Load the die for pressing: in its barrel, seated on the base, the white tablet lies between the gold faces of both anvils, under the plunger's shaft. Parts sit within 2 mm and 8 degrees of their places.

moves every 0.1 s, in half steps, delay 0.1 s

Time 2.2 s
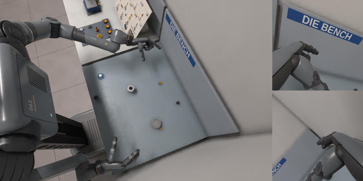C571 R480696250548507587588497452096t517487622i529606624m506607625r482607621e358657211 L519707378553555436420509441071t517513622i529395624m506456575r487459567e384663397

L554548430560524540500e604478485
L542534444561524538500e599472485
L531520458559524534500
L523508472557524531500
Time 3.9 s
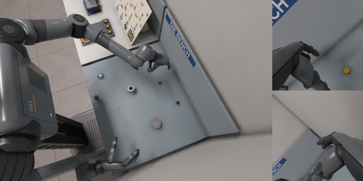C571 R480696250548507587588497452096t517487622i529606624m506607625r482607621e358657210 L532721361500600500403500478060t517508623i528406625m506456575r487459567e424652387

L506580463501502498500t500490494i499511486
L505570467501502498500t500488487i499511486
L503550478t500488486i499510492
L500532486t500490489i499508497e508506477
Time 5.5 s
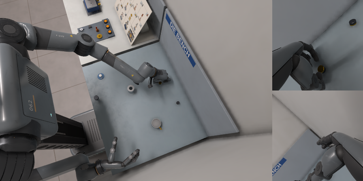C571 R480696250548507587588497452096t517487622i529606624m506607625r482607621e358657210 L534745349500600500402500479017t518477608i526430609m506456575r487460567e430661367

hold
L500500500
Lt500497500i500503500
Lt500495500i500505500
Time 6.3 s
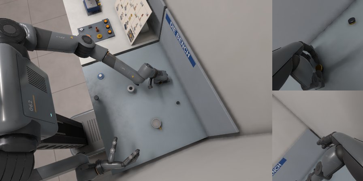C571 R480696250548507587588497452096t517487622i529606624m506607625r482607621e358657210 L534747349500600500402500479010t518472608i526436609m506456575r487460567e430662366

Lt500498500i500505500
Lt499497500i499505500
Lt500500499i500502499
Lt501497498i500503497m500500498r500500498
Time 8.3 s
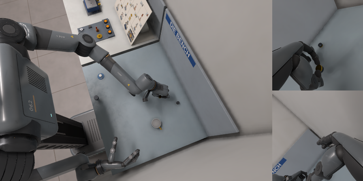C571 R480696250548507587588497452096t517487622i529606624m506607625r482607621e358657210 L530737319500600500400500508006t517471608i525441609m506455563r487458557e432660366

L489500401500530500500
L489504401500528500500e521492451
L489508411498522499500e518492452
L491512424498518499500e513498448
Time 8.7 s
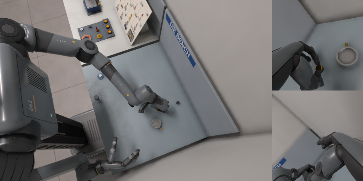C571 R480696250548507587588497452096t517487622i529606624m506607625r482607621e358657211 L528737297500600500404500529006t517471608i525441609m506455563r487458556e436659356

L494510448500512500500
L498506467500508500500
L498504484
L497502493
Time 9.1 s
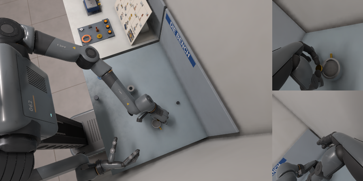C571 R480696250548507587588497452096t517487622i529606624m506607625r482607621e358657211 L526739285500600500408500539006t517471608i525441609m506455563r487458556e438659347

hold
L500500500
hold
hold
L494508491
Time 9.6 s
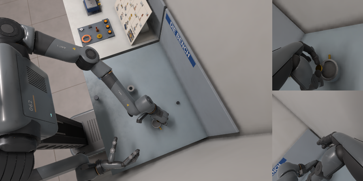C571 R480696250548507587588497452096t517487622i529606624m506607625r482607621e358657210 L526739284500600500408500539006t517471608i525441609m506455563r487458556e438659346

L488518485e500502486
L488522485e501500484
L493520488t502492497r500499500e501498484
L496516495e502498487
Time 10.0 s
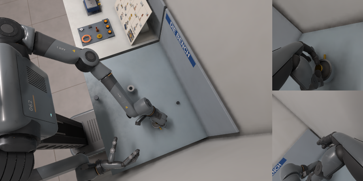C571 R480696250548507587588497452096t517487622i529606624m506607625r482607621e358657210 L524743281500600500408500539006t517471608i525441609m506455563r487458556e437659344

L500514500e502498489
hold
L499514502t502494498i500506497
Lt501498500i500503499
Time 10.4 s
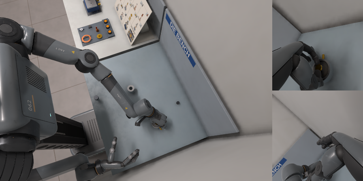C571 R480696250548507587588497452096t517487622i529606624m506607625r482607621e358657211 L524744281501600500408501539006t517470607i525440609m506455563r486457556e438658342

Lt500501501i500501500
Lt500502501i500499500
Lt500503500i500498500
Lt500503500i500497500
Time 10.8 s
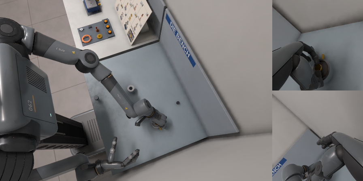C571 R480696250548507587588497452096t517487622i529606624m506607625r482607621e358657210 L524744280501600500408501539008t517472607i525440608m506455563r486457556e438658342

Lt500505500i500495501
Li500494502
Lt500504501i500493503
Lt500504501
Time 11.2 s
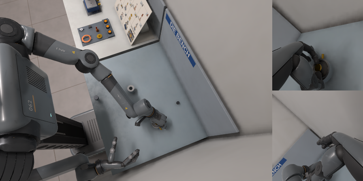C571 R480696250548507587588497452096t517487622i529606624m506607625r482607621e358657210 L524744281501600500408501539012t517475606i525438607m506455563r486457556e438659342

Li500493503
hold
Lt501502502m500501512r500503510
L502508501t500502501i500496502m500501511
L506508502t501499500i500500501m500500507r500501507
L511508502t501496499i500504499m500500498r500499498
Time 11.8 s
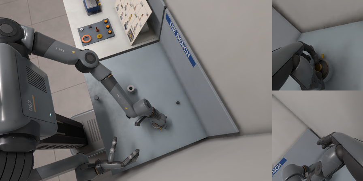C571 R480696250548507587588497452096t517487622i529606624m506607625r482607621e358657210 L524744281500600500408500540013t517476607i525437607m506457572r487460564e438658342

L509508504t501494499i500504499r500500497e505492489
Lt500494499i499504500m500500497r500500497
L501504506t500495500i500503501m500500497r500500497
L499502504t500495499i500504500m500500497
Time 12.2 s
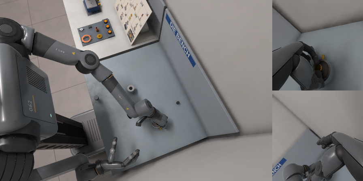C571 R480696250548507587588497452096t517487622i529606624m506607625r482607621e358657210 L525744280501600500408501540008t518473606i525441606m506456570r487459563e439657340

L498502503i500505499m500500497r500500497e506492509
L495504504t501495498i500507498m500500497r500499497e507492512
L495508504e501496506
L495510504m500500497r500499498
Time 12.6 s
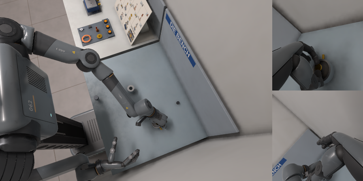C571 R480696250548507587588497452096t517487622i529606624m506607625r482607621e358657210 L525744281501600500408501540006t517471607i525440608m506456567r487459559e440656342

hold
Lt501497499i500505499m500499499r500499499
Lt500499500i500502500m500500501r500500501
Lt500501500i500499500
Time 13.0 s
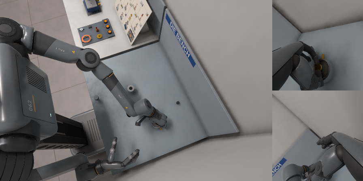C571 R480696250548507587588497452096t517487622i529606624m506607625r482607621e358657210 L525744281501600500408501540006t517471607i525440608m506456564r487458557e440656342

Lt500502500
L499510502t500503500i500498500
Lt500503500i500497501
Lt500503500i500496501
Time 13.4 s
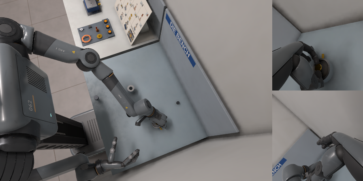C571 R480696250548507587588497452096t517487622i529606624m506607625r482607621e358657210 L525744281501600500408501539008t517473607i525440607m506456565r487458558e440656342

Lt500503501i500495502
Lt500504501i500495502
Lt500504502i500494503
hold
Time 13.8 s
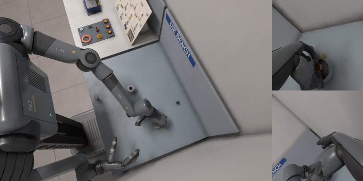C571 R480696250548507587588497452096t517487622i529606624m506607625r482607621e358657210 L524744281500600500408500539010t517474606i525438606m506456565r487458558e440656342

Lt500504502
Lt501504502i501494503
hold
L503510502i501494504
L508510503t500502502i500497504m500500510r500502509
Lt500498501i500501503
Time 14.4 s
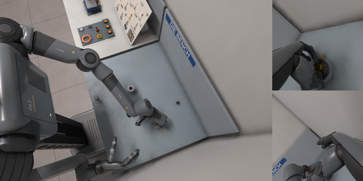C571 R480696250548507587588497452096t517487622i529606624m506607625r482607621e358657210 L525744281500600500408500540012t518475607i525438607m506456565r487458558e440656342

Lt500497500i500502502
L504512505t500495500i500503502
Lt500499500i500498502
Lt500497499i500499501m500500499r500500499
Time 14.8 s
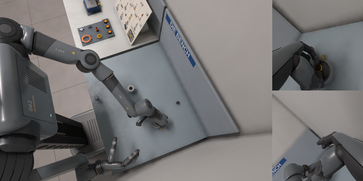C571 R480696250548507587588497452096t517487622i529606624m506607625r482607621e358657210 L526744280501600500408501540008t517474608i525442607m506456575r487460567e440656341

Lt501494498i500502500m500500497r500500497
Lt501493497i500504499
Lm500500497r500500497
L499508504t501495498m500500497r500500497
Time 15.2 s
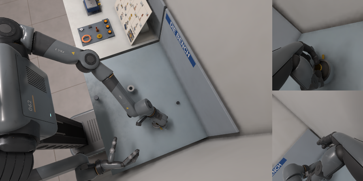C571 R480696250548507587588497452096t517487622i529606624m506607625r482607621e358657210 L526744281501600500408501540007t517472608i525441607m506456572r487460564e440656341

L498506503m500500497r500500497
L495506504
L491508503m500500497r500500497
L491510503
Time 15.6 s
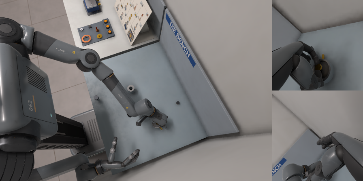C571 R480696250548507587588497452096t517487622i529606624m506607625r482607621e358657210 L525744281501600500408501539007t517471607i525440607m506456569r487460561e440656342

L493512503
L496512502m500500497r500499498
Lt501497499i500503499m500500498r500499499
Lt500499500i500501500m500500501
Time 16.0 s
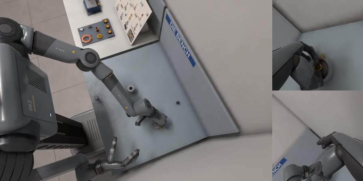C571 R480696250548507587588497452096t517487622i529606624m506607625r482607621e358657210 L524744281501600500408501539007t517471607i525440607m506456565r487459558e440656342

L496512502t500501500i500499500r500501501
Lt500502500
Lt500503500i500498500
Lt500504501i500497501
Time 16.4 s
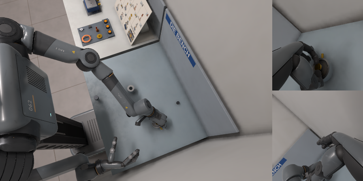C571 R480696250548507587588497452096t517487622i529606624m506607625r482607621e358657210 L524745281501600500408501539007t517471606i525440606m506456567r487460559e440656342

Lt500504501i500496501
Lt500505502i500496502
Lt500505502i500496502
Lt500506503i500496503
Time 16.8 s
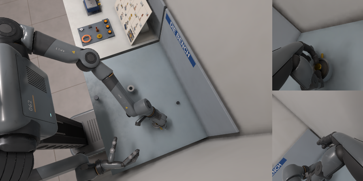C571 R480696250548507587588497452096t517487622i529606624m506607625r482607621e358657210 L524745281500600500408500540009t517472606i525438606m506456567r487460559e440656342

Li500496503
Li500496503
Lt500506502i500495502
Lt501506502
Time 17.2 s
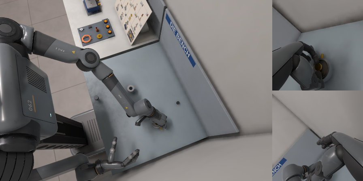C571 R480696250548507587588497452096t517487622i529606624m506607625r482607621e358657210 L524744281500600500408500540010t517473606i525438607m506456567r487460559e440656342

Lt501506503i501495503
Lt500502502i500495503m500500508r500500508
R500488500502500497500 L498508503t500502501i500498502
R497470501505498489500 L498502503t500499500i500501501m500500504r500499504
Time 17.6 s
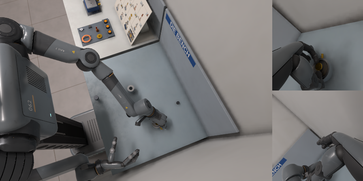C571 R480695250548507587588497452096t517487622i529606624m506607625r482607621e358657210 L524744281500600500408500540011t517474607i526436607m506456571r487461563e440656342

R496448502508496481500 L494492506i500500501r500499500
R493428503512496474500 L487480513500498500500t500501500i500498500m500500499r500499500
R489418502515496467500 L467472531500492500500t500503501i501495501m500500501r500500502
R489420502516496465500 L441474552500484500500i501494501m500500502
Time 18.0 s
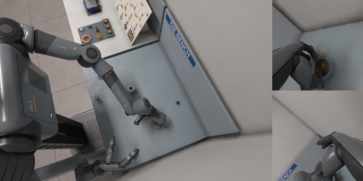C571 R479682250546493588587486453096t517487622i529606624m506607625r482607621e357655210 L522741283500600500408500538012t517474607i526435608m506456573r487459565e440656348

R491426503516494465500 L425480565500480500500i500496501e463508605
R492430504516494465500 L423484569500478500500t500501500e456506598
R493432503517496468500 L422488570501476503500e448510585
R493432503517496468500 L420492569501474503500e442510577
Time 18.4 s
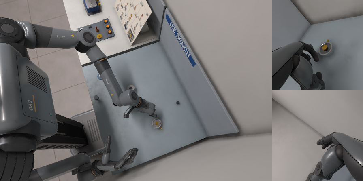C571 R477665251538472588583469454096t517487622i529606624m506607625r482607621e359657210 L507737297501600500403501524017t517477608i526430609m506456575r487460567e433657369

R493434503516494465500 L420494569500472500500e439508570
R493434503516494465500 L419494571502472501500
R495434504517494468500e527532511 L419496571501470503500
R495434504517496468500 L420496569501470503500
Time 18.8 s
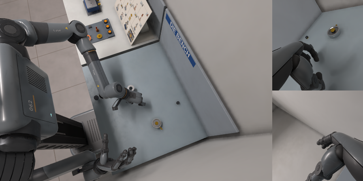C571 R475650251525453585575454452096t517487622i529606623m506607625r482607621e363662210 L490735312501600500400501503017t517477608i526430609m506456575r487460567e419659385

R495432504516496465500 L420498569502470501500
R493428503516496465500 L419498571502470501500e430492544
R493426503515494467500 L420496569502470501500e432486541
R493424503515494467500e549532499 L419496571502470501500e428484539
